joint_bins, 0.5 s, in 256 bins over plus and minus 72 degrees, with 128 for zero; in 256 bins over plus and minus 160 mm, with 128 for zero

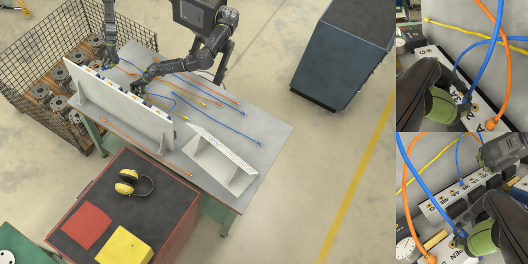R joints 113 43 -118 90 92 -50 -69, 612 -250 1041, 65 -40 -65, -5 82 -56, 3, tips 12 33 125, 17 57 127, 7 45 63, -10 43 56, -22 42 51. L joints 89 8 -113 73 64 -35 -28, 615 -40 896, 68 23 -70, 3 94 34, 2, tips 16 -34 124, 20 -58 126, 7 -45 63, -10 -43 56, -22 -42 51. Torso joints 444. Base. Camera 1391 815 2550, -42 -23 -88, -54 84 3

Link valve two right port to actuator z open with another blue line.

127 127 129 125 131 127 123 0 128 128 128 128 128 128 128 128 128 128 128 128 128 128 128 127 126 128 123 132 129 122 0 128 137 131 126 119 132 128 128 128 128 128 128 128 128 128 128 128 128 128
